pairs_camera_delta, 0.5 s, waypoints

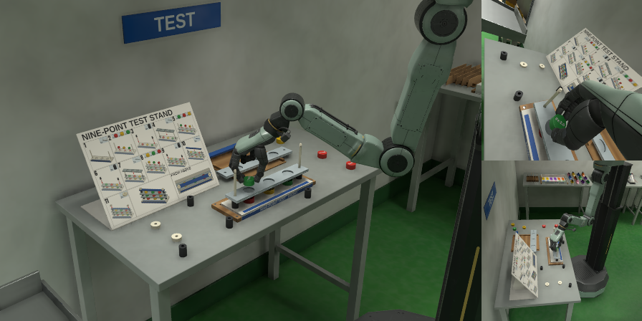R 26 51 1663, 0 90 43, -99 -6 12, 28, tips 20 32 148, 30 79 150, 8 79 150, -13 51 68. Base. Camera 863, 0 -90 -43

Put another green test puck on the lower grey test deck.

position x=+1 y=+11 z=+5 rotation rx=+0.1 ry=+0.0 rz=+0.2 grip=-15 thumb thumb_x=+0 thumb_y=+14 thumb_z=-4 index index_x=-1 index_y=-7 index_z=-2 middle middle_x=+0 middle_y=-7 middle_z=-3 ring ring_x=+0 ring_y=+1 ring_z=-1 | base forward=+0 left=+0 turn_left=+0.0
